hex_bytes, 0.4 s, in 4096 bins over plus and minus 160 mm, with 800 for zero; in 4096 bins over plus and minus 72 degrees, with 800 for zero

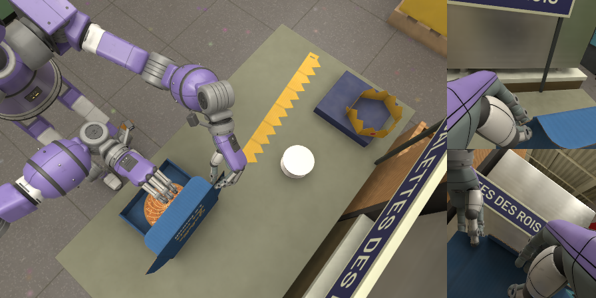R -143 763 154, 59 67 -45, 53 -74 -41, 26, tips 15 26 125, 21 67 125, 4 68 125, -12 67 122. L -20 769 172, -39 77 -51, -80 0 60, 0, tips 16 -39 124, 22 -51 125, 5 -50 125, -12 -49 122. Base. Camera 1018, 0 95 32, 100 0 0

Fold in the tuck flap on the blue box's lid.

72C80A7FC85283F81BAF48067EC80180181B80280081980080081A7F37EB800819800800800FFF7FB8FF8658127788337FF7B481F7FF7CE816800800800
